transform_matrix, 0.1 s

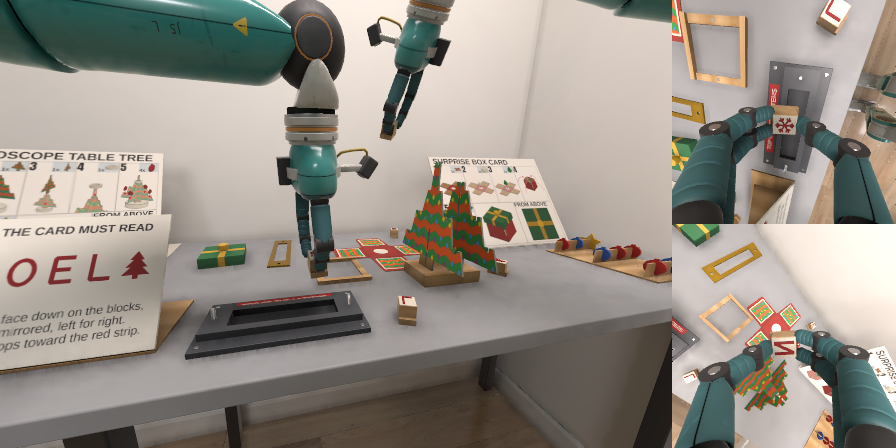R 618 -223 308, 60 2 -80, 65 -60 47, 21, tips 0 -19 145, 12 19 146, -12 19 146. L 490 -58 99, 20 -4 -98, -98 -6 -20, 21, tips 0 20 145, 12 -18 146, -12 -18 146. Base. Camera 190 -20 205, 96 -21 -21, -21 -98 0
right matrix: 0.466 0.650 0.600 0.618 0.803 -0.596 0.022 -0.223 0.372 0.472 -0.799 0.308; gripper: 0.021; thumb: 0.000 -0.019 0.145; index: 0.012 0.019 0.146; middle: -0.012 0.019 0.146
left matrix: 0.053 -0.979 0.199 0.490 -0.997 -0.062 -0.043 -0.058 0.055 -0.197 -0.979 0.099; gripper: 0.021; thumb: 0.000 0.020 0.145; index: 0.012 -0.018 0.146; middle: -0.012 -0.018 0.146
base: 0.000 0.000 0.000

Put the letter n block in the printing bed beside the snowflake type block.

right matrix: 0.466 0.650 0.601 0.618 0.803 -0.596 0.023 -0.222 0.373 0.472 -0.799 0.309; gripper: 0.007; thumb: 0.000 -0.010 0.142; index: 0.012 0.012 0.144; middle: -0.012 0.011 0.144
left matrix: 0.003 -0.987 0.159 0.479 -1.000 -0.006 -0.014 -0.067 0.014 -0.159 -0.987 0.090; gripper: 0.007; thumb: 0.000 0.011 0.142; index: 0.012 -0.012 0.144; middle: -0.012 -0.012 0.144
